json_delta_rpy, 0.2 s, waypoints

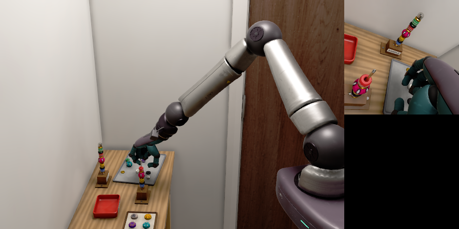R 436 -441 76, 3 5 -100, 75 -66 -1, 13, tips 17 27 106, 18 67 108, 7 44 74, -10 40 66, -21 39 59. Base. Camera 654 788 829, -23 -88 -41, -97 26 -2

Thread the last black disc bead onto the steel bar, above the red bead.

{"arm": {"position": {"x": -19.8, "y": -69.2, "z": -44.6}, "rotation": {"roll": -2.3, "pitch": 1.6, "yaw": -9.1}, "grip": 0.13, "thumb": {"thumb_x": -0.1, "thumb_y": -0.6, "thumb_z": 0.3}, "index": {"index_x": -0.3, "index_y": 0.3, "index_z": -0.2}, "middle": {"middle_x": 0.0, "middle_y": 0.0, "middle_z": 0.1}, "ring": {"ring_x": -0.1, "ring_y": -0.2, "ring_z": -0.4}, "little": {"little_x": 0.3, "little_y": 0.3, "little_z": -0.6}}, "base": {"forward": 0.2, "left": 0.4, "turn_left": 0.0}}
